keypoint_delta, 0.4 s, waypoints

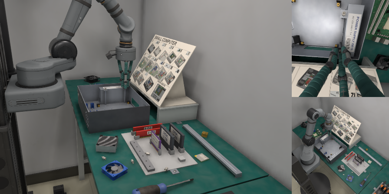R -88 389 1196, 0 100 1, -94 0 35, 13. Base. Camera 491, 2 35 94, 100 -5 0

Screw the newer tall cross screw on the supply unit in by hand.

R501500500496500530501501472
